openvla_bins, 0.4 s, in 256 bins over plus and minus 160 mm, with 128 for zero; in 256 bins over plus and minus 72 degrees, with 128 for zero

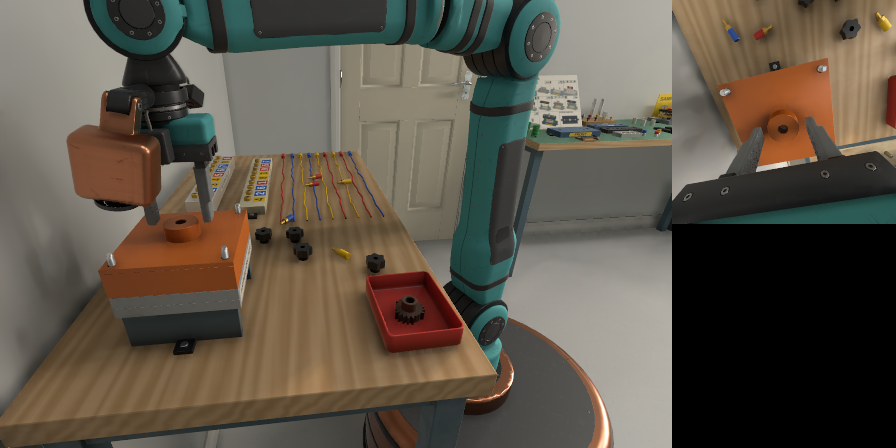R -202 -15 470, 1 89 45, 99 -6 10, 58. Camera 349, -1 -89 -45

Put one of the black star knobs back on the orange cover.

177 116 140 128 128 128 134
